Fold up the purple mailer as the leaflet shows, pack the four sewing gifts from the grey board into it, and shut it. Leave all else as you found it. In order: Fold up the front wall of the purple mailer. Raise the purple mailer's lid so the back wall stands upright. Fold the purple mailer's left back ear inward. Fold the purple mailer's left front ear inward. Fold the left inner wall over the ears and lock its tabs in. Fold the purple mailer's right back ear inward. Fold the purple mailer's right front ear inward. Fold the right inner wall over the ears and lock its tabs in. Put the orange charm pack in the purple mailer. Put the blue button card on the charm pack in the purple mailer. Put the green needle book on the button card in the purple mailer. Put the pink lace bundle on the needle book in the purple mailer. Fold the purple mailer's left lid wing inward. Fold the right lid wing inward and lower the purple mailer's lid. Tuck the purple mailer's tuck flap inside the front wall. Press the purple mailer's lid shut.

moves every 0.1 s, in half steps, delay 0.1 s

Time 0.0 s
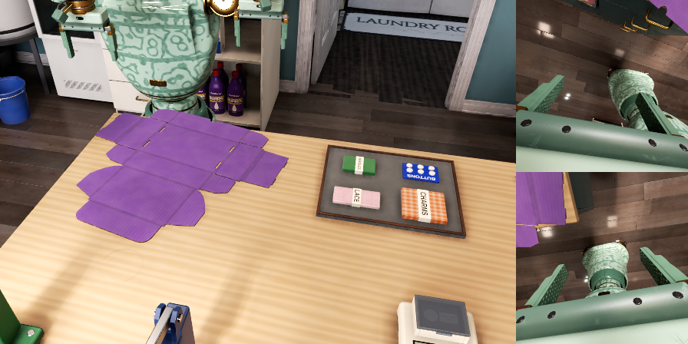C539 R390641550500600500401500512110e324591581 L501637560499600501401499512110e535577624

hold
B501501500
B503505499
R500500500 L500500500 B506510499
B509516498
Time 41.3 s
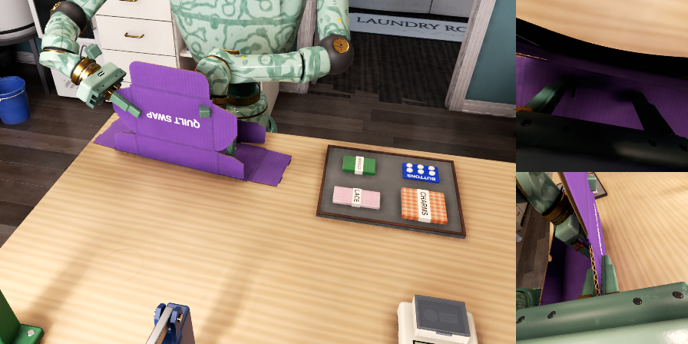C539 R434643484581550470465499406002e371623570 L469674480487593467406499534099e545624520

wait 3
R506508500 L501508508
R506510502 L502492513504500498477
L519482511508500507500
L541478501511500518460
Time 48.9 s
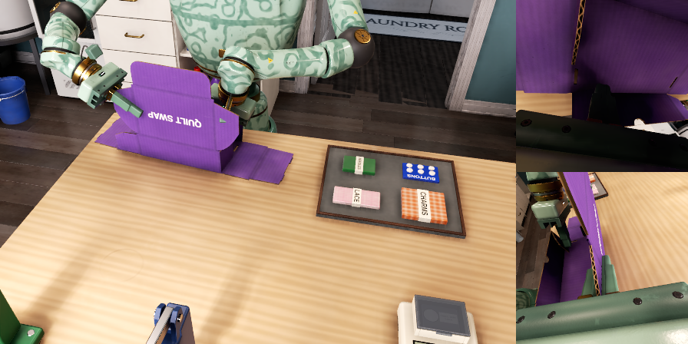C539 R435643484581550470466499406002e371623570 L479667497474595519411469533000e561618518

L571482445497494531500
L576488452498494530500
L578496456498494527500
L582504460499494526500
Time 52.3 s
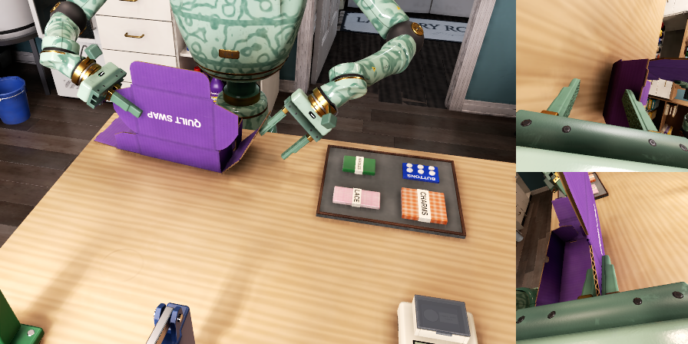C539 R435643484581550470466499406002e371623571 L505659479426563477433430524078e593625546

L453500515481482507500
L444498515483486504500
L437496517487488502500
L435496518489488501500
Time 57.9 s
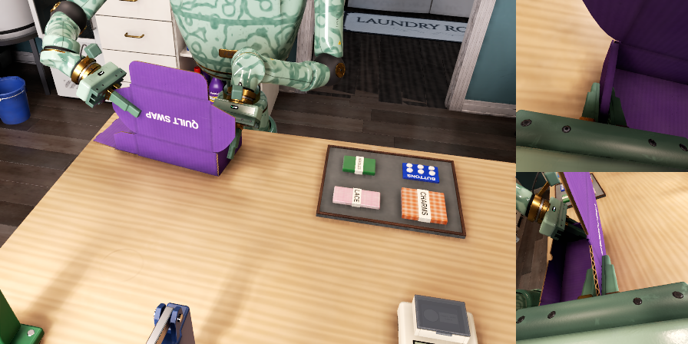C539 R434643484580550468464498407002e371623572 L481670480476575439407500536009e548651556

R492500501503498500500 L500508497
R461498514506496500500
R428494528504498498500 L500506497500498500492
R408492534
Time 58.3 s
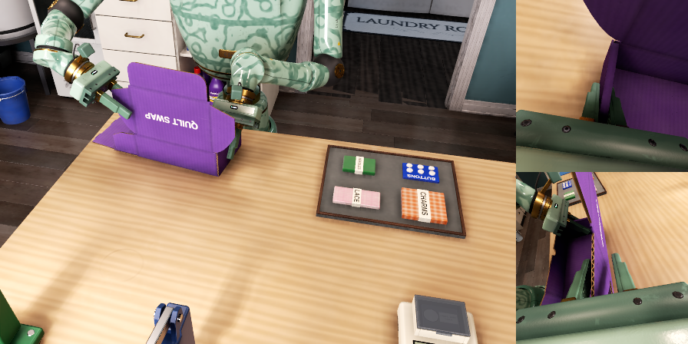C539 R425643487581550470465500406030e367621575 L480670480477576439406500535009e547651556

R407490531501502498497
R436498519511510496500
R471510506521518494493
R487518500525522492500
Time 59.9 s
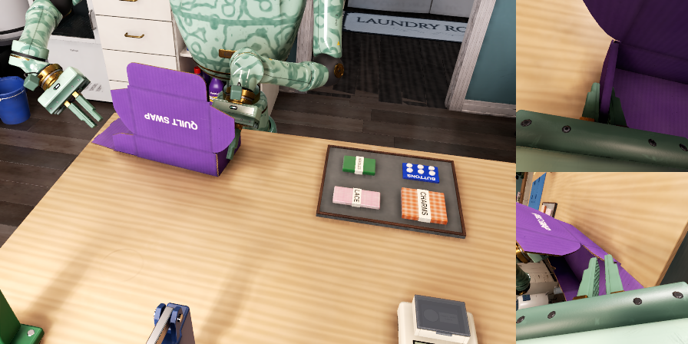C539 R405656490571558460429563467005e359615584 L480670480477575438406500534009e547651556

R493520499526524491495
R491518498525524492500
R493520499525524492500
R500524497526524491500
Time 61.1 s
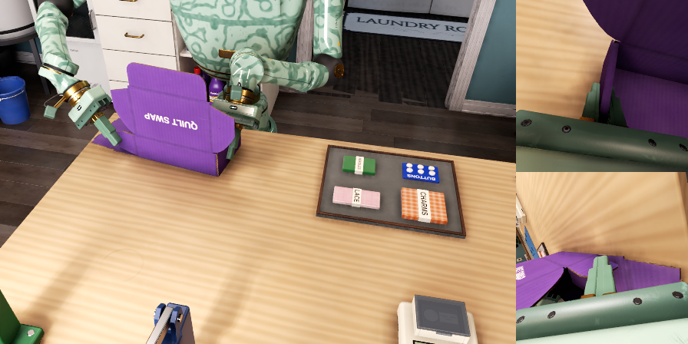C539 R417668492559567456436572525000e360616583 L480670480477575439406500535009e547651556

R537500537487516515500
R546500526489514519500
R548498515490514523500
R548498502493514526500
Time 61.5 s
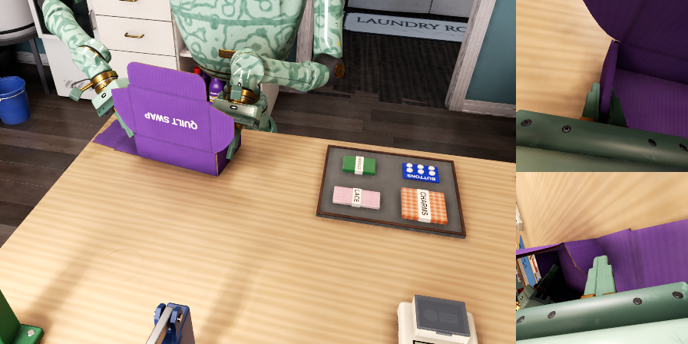C539 R426668498543571444429565526000e360618587 L480670480477575439406500535009e547651556

R547498488495512527500
R543498474498508527500
R537500466500506524500
R529500457502504523500
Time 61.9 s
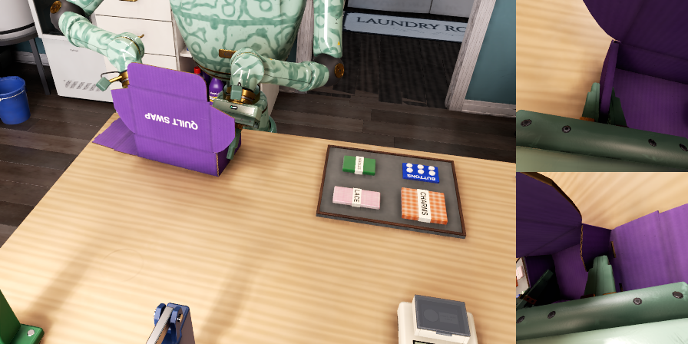C539 R436668494525576440419550531000e370627577 L480670480477576439406500535009e547651556

R524500454501504520500e544506440
R512498471501502511500e527500463
R503498490e509500489 L500506500500500500500
Re501500498
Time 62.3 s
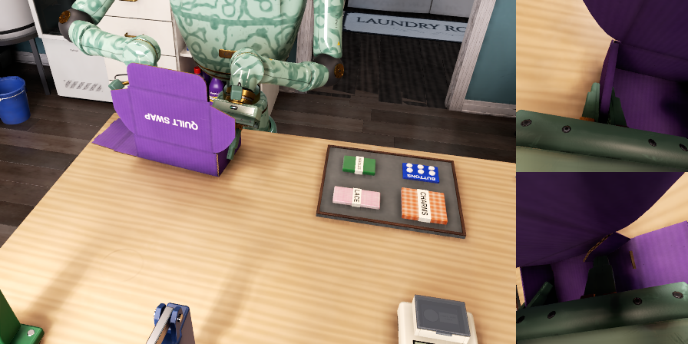C539 R439668487517579441415542532000e376628569 L480670480477576438406500534009e547651556

hold
R498496506
R484476537511494494500
R468452568523488486500
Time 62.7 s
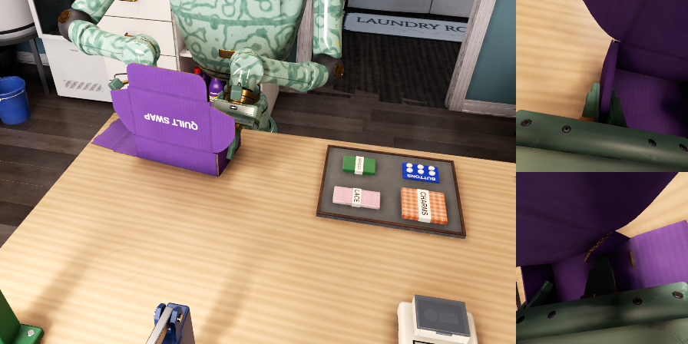C539 R438666491519580443416543532000e373626571 L480670480477576439406499534009e547651556

R462442581527484484500
R461446585527484484500
R464468593527484484500
R468488602524486484500
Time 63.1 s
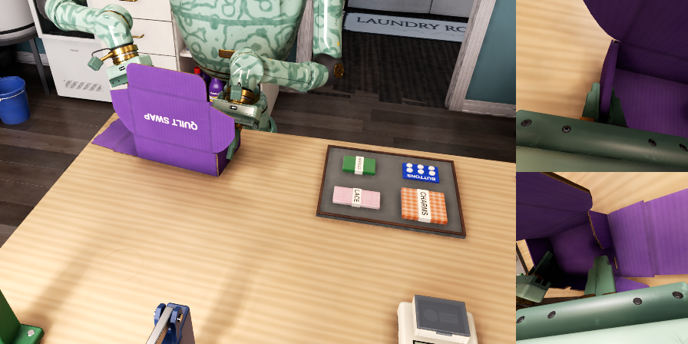C539 R430655509535586462418547531000e359613581 L480670480477576439406500534009e547651556

R471506604522486487500
R478520600520488489500
R493544591516490490500
R511562576514492493500
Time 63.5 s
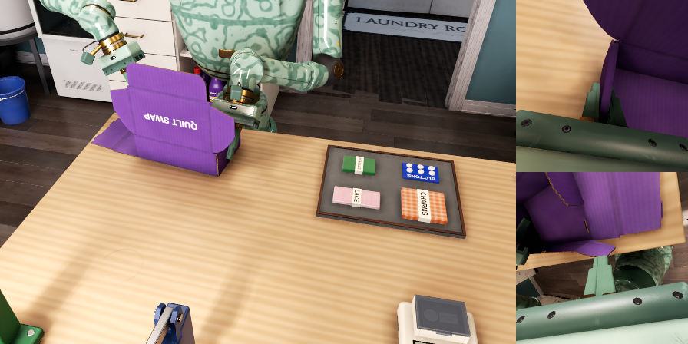C539 R425660531545586478419550531000e351605596 L480670480477576439406500534009e547651556

R544558535508494497500
R567542492
R537520463
R492504451
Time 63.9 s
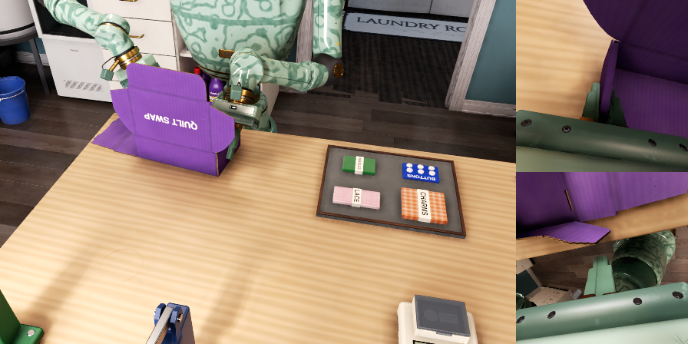C539 R434670532547587482419550530000e356614592 L480670480477576439406499534009e547651556

R470500445
R469500444
R477498444502500501500
R487496441500500503500
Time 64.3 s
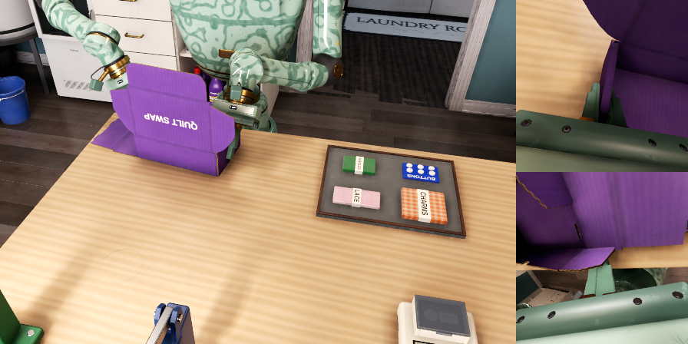C539 R429670519547587483419550531000e358615586 L480670480478576438406500534009e547651556

R500498442502500507500
R514498444504502511500
R529498451505500512500
R541498461508498512500
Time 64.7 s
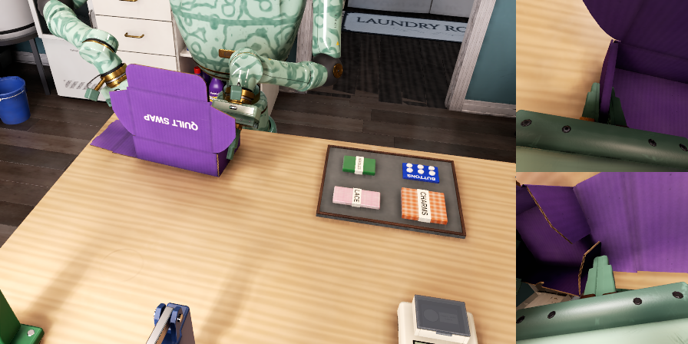C539 R432669507541590486416543532000e365617573 L480670480478576438406500533009e546651556

R549498476514498512500
R554498489516496512500
R557500504518494513500
R552502516518496513500
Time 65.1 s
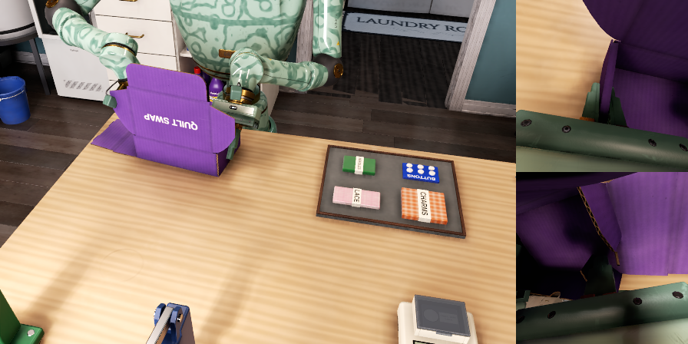C539 R443669505533595499411531533000e375616559 L480670480477576439406500534009e547651556

R531500513511498509500
hold
R500500503
R500500503501500498500
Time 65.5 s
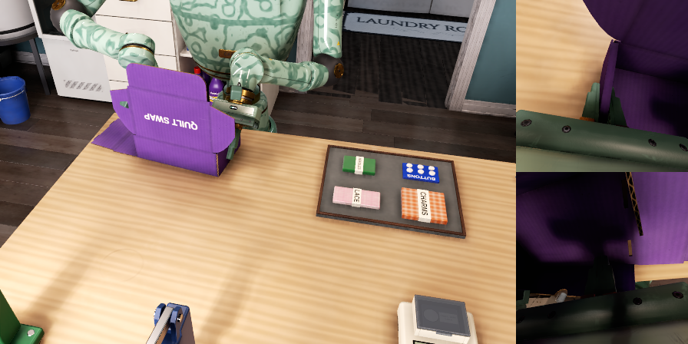C539 R447669507529596503410526534000e379615555 L480670480477576439406500535009e547651556

hold
hold
R467484490487504494500
R432470484475506486500
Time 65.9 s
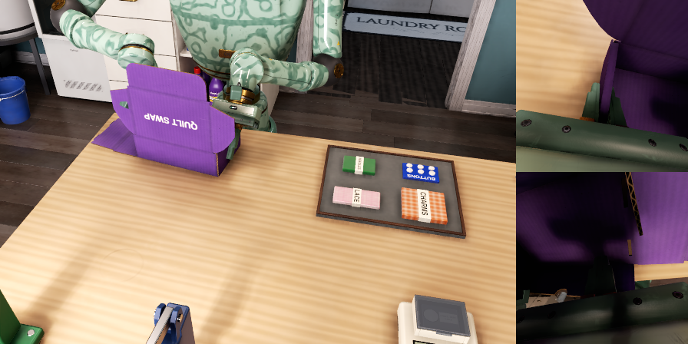C539 R445668506531595500411529534000e376615557 L480670480477576439406499534009e547651556

R414472492473506482500
R412480504477506480500
R413488512480506477500
R412496519481506479500
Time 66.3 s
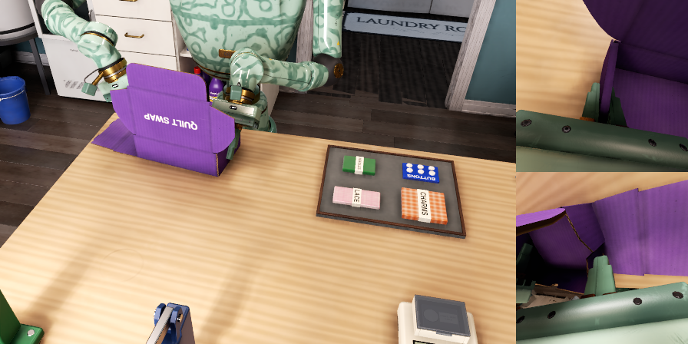C539 R425663506544588481418548531000e361613577 L480670480477576439406499534009e547651556

R414504523483506480500
R416510528483506480500
R416512530484506481500
R417516529486504483500 L503506500
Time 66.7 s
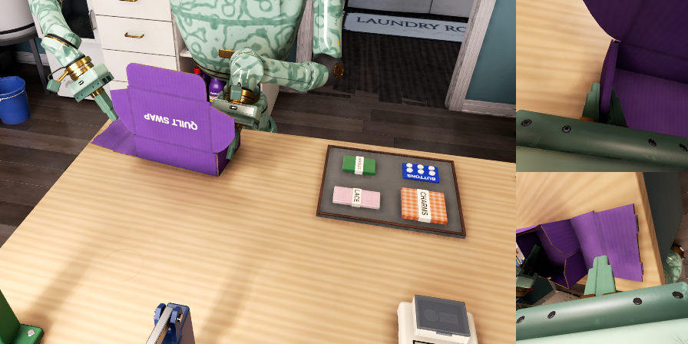C539 R406665512555577468428564528000e352607597 L480670480477576439406500534009e547651556

R431532522489502485500 L503506500502500507500
R449546517492502491500 L504506498504500514500
R474534509495502496500
L504506498500500503500
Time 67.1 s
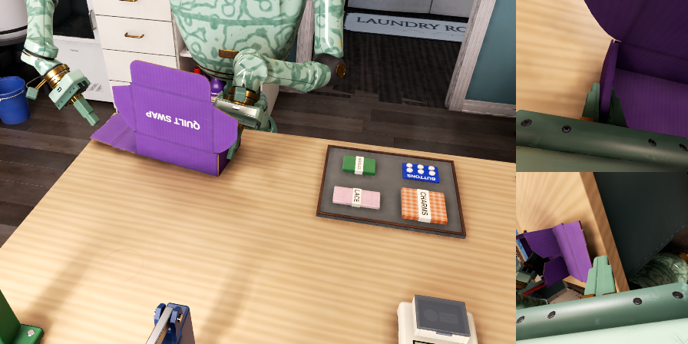C539 R394673516561570462434571525000e352607604 L480670480473575440406493534009e549651556

hold
hold
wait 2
R501500498
hold
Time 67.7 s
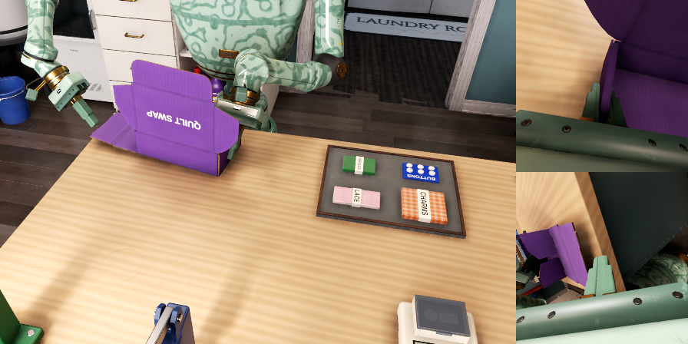C539 R394673515560570462434571525000e352607604 L481670480473576441406493534009e549651556

hold
R519498493
R536500486 L500506500
R541500483
R539496486500500500510
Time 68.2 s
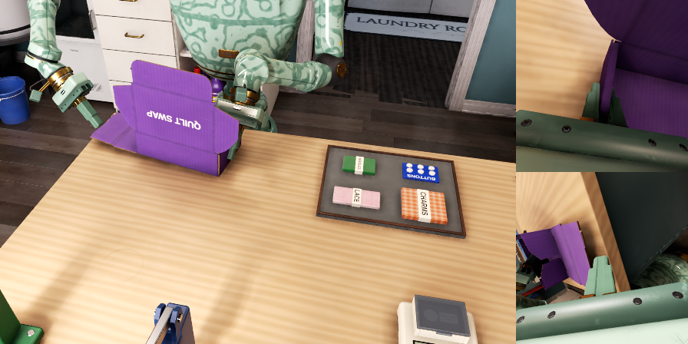C539 R399673513560570462434571525000e353610601 L481670480473576440406493534009e549651556

R528472489500500500506
R518450494497502500523
R512446492493508502500 L499506502497500495500
R513454488489512504523 L497506500495500488500
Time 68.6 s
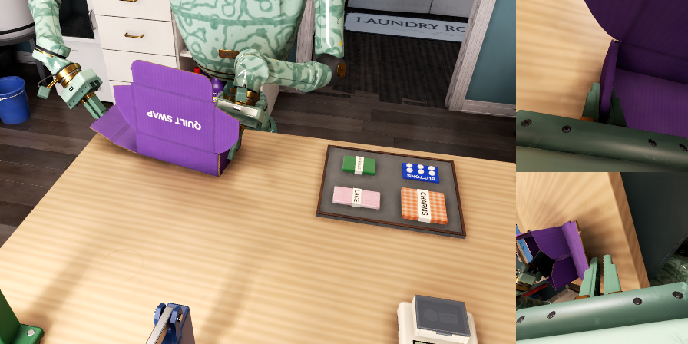C539 R404665511559570460434571525023e352607601 L481670480473576440406494534009e548651556

R513468485488514505500 L497506500495500490500
R517482483485516505521 L500506500497500495500
R524490481482518506500
R530492478482518506513
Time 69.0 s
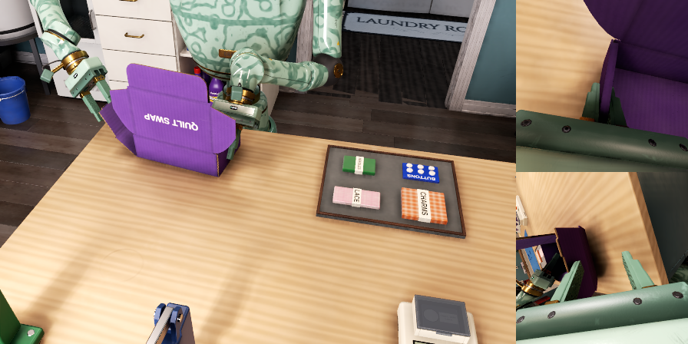C539 R408659508551567446434570525066e351606602 L480670480478576439406500534009e546651556

R539496473483516507500
R547498470485516505500
R551496468488514505500
R558496463492510506500
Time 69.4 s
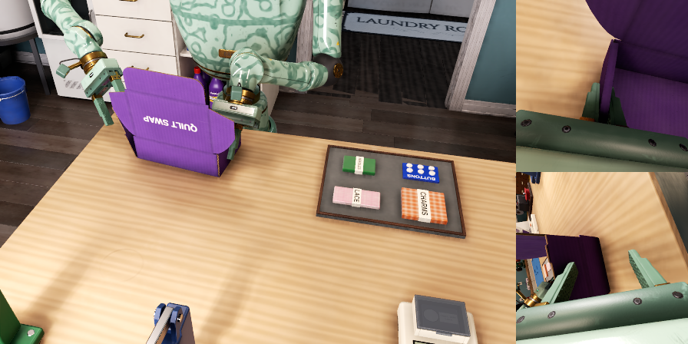C539 R416658502541562433434571525078e356617599 L481670479479576438406500533009e547651556

R560498462493508508500
R554496465492508506500
R542496473491510508500
R531500482492510509497
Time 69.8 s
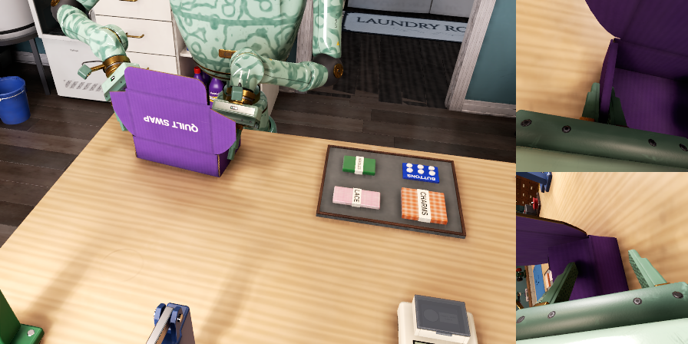C539 R429657495534559427433569525079e367630592 L481670479478576439406499533009e546651556

R525502487492510512500
R520502489494510513494
R515508492501506520500
R508514497508502528494
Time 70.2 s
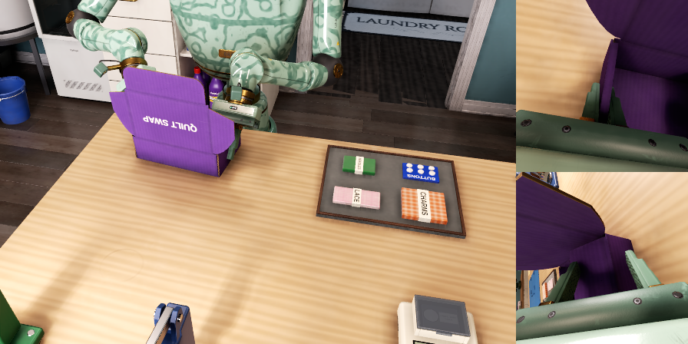C539 R434658492522558422428564527070e376637589 L481670479478576439406500534009e546651556

R504516498512500532500
R500518500514500533494
R500518500512500532500
R500520500512500532493
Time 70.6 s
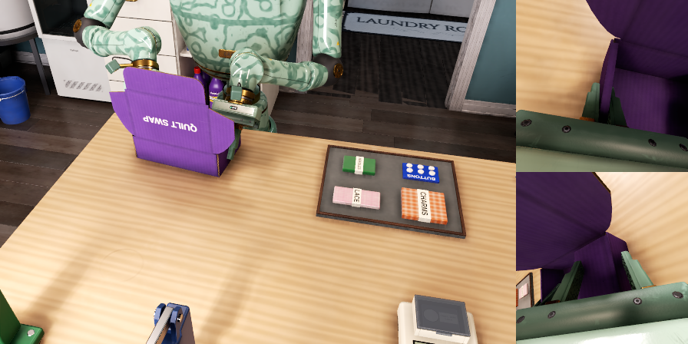C539 R435661492507568427416543532058e382639582 L480670480478576439406500534009e546651556

R497520500512500532500
R497520500512500532489
R493520502512500532500
R495522503512500529490e524504478
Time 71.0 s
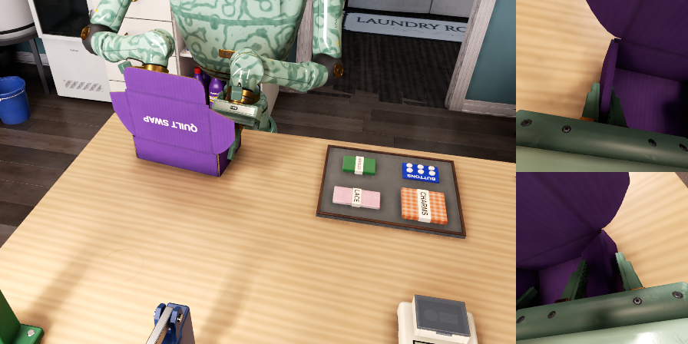C539 R434664492490574433408519535040e389641576 L481670479478576439406500534009e546651556

R490520502510500522486
R490520502508500515490
R489516504505500510490
R486514504505500504490
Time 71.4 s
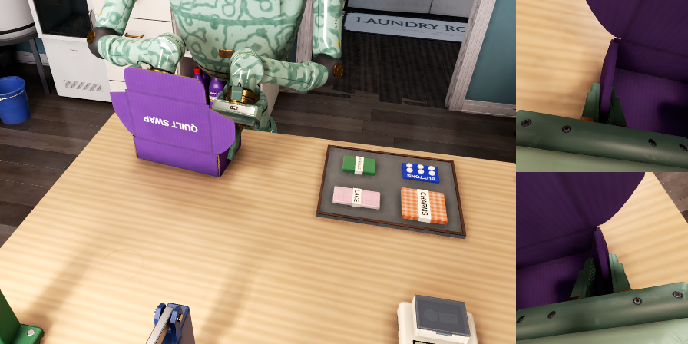C539 R432667492478575437407502536022e391641574 L481670479478576439406500533009e546651556

R486514504505500504490
R487514502505500504490
R490516502506502505490
R490516502506502505490
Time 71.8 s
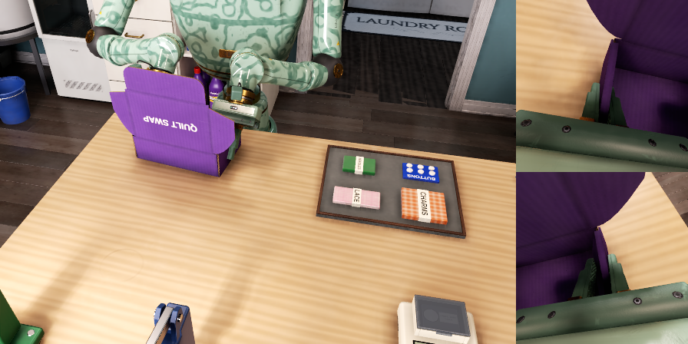C539 R432667493480574436406504534019e390641575 L481670480478576439406500534009e546651556

hold
hold
hold
hold
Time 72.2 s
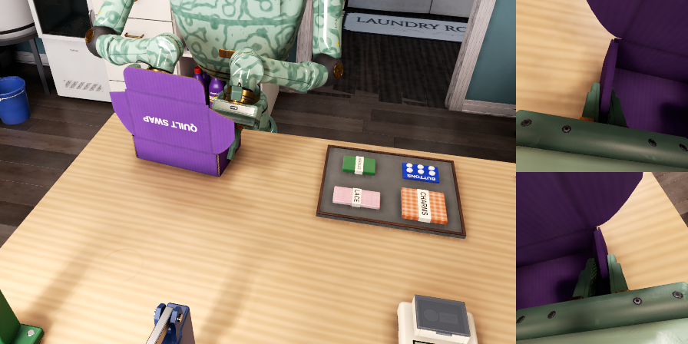C539 R432667493480574436406504534018e389641575 L481670480478576439406500534009e546651556

R490520502504502498500
R490524502504502495500
R492524501508504509500
R494524500513504522500
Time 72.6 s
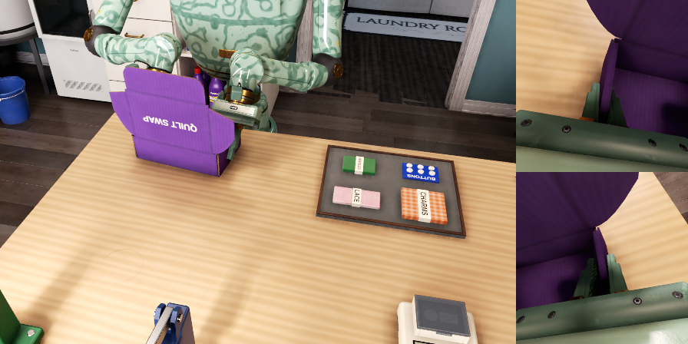C539 R432667493481574436406506534017e390641575 L481670480478576439406500534009e546651556

R493524502508502507500
R490524502502502491500e481494510
R492524501507502504492
R496524499514502520493
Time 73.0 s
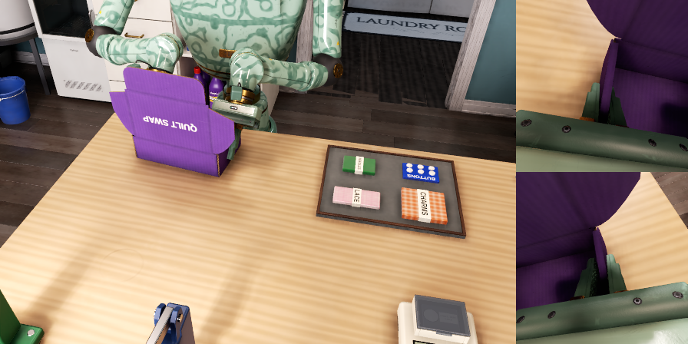C539 R431667493480574436406505534015e389641575 L481670480478576439406500534009e546651556

R496524499510502513493
R494522500504502498492
R494522500505504497493
R496522499506504502494
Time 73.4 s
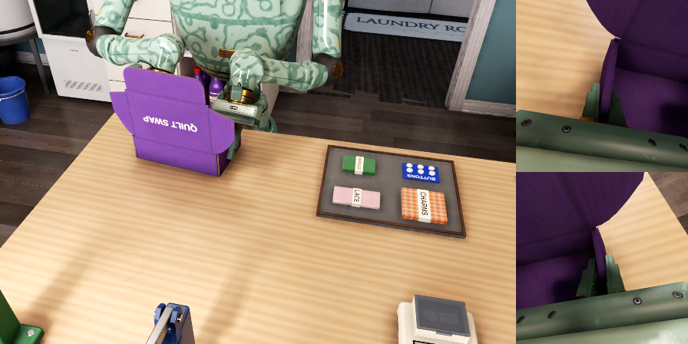C539 R431667493478574436406502534010e390641575 L481670480478576439406500534009e546651556

R497522500506502502495
R498522499504502501495
hold
hold
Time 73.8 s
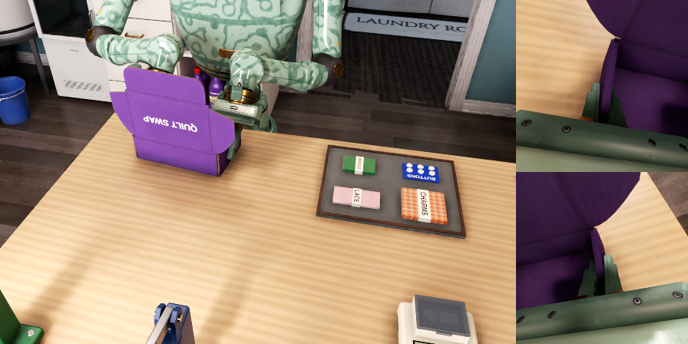C539 R431667493477574437406500534009e390641575 L481670480478576439406500534009e546651556

R498528499 L497508500
R498532499 L497512500
R498534499 L497516500
L497518500
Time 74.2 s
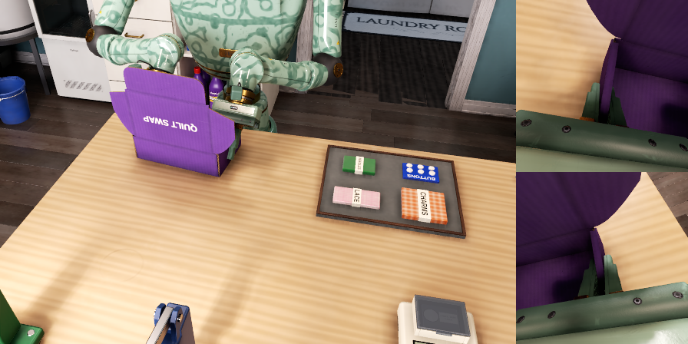C539 R431667493477574437406500534009e390641575 L481670480478576439406500533009e546651556

L497522500
L497526500
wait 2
R498534499502502491500
R498534499500502487500
R498534499506502502500
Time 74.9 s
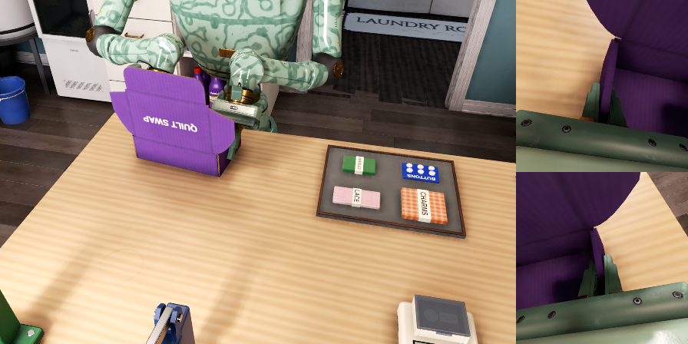C539 R431667493478574436406502535009e389641575 L481670480478576438406500533009e546651556

R500534497510502513500e518504489
R498534499506502500500e498500499
R498534499499504486500e484498513
R498534499504504498500
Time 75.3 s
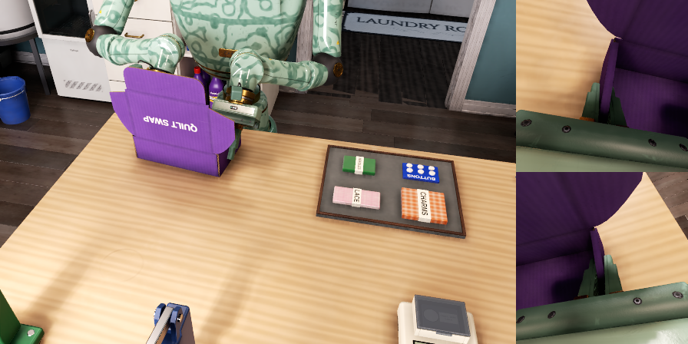C539 R431667493478574437406501534009e389640575 L481670480478576439406500533009e546651556

R500534497510502513500
R500534497508502507500
R498532499504504495500
hold
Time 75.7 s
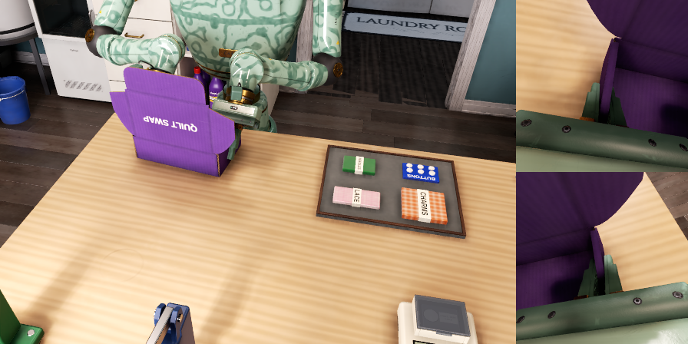C539 R431667493476574437406499534009e390640574 L481670480478576439406500533009e546651556

hold
R498534499502502491500
R498536499500502487500
R498536499507502501500
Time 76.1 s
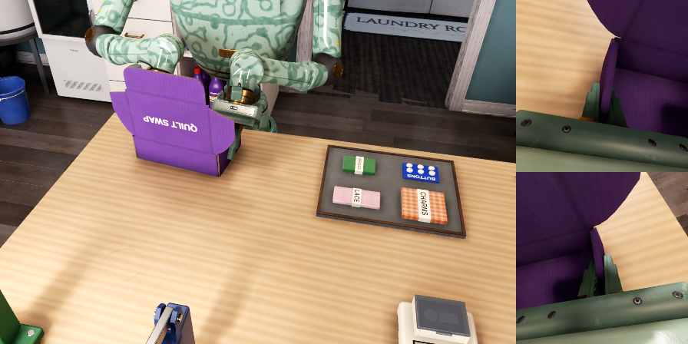C539 R431667493478574436406502535009e389640575 L481671480478576439406500533009e546651556

R500536497511502512500
R498536499506502500500
R498534499502504486500e482496511
R498534499505504497500 L497524500
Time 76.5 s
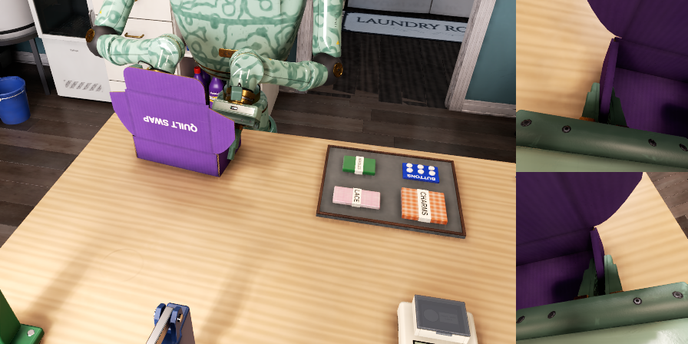C539 R431667493477574437406501534009e389640575 L481671480478576439406500533009e546651556

R500534497510502513500
R500534497508502507500
R498534499504504495500
hold
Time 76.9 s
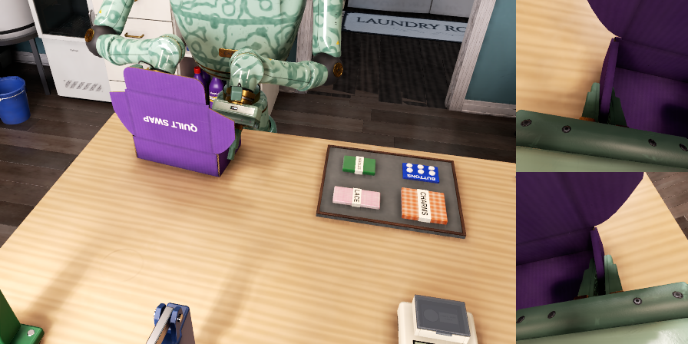C539 R431667493476574437406499534009e390640574 L481671480478576439406500533009e546651556

hold
R498518499 L498514499
R498506499504502498517 L498504499497502500517
R498504499 L498502499
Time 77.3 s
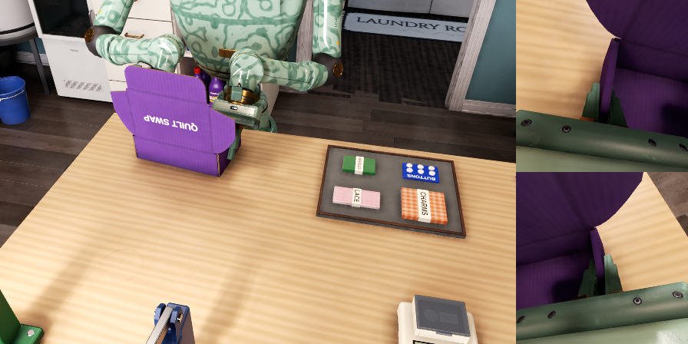C539 R431667493477574437406500534009e390641575 L481671480478576439406500533009e546652556

R498502499
hold
R502496501504502498500 L500500500502500501500
R502476504515500495500e510496485 L499472502514500496500
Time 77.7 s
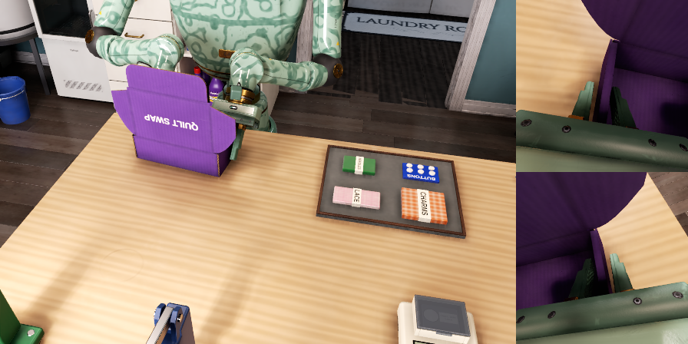C539 R431667493477575439406500535026e391641574 L480670480478576439406500534026e546651556

R503450508526500491504e522496471 L499440502525500490504
R505440510532500488500e537498463 L499424504529498488500
R502442513529494488508e535498469 L506426505530498489507
R481452526509470489500e469494515 L545450499530498489500
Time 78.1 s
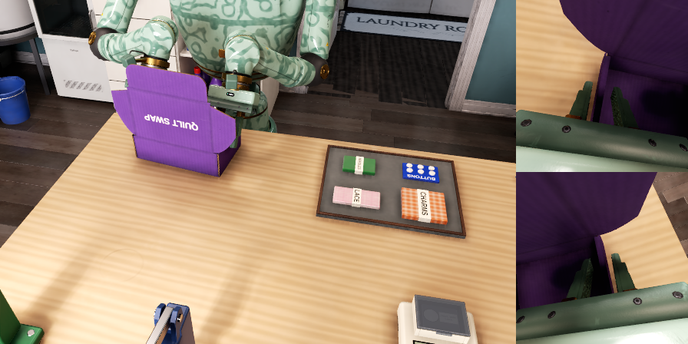C539 R432657495484587454406500534036e397640567 L480657480483587454406500534037e527648551

R463464537489450488500e411488563 L578476496526496491500e455484491
R471480528488464492500e429490555 L557490499515496495500e507494482
R491492511494488498500 Le551496468
R500500500500498500500 L508502497e575494459
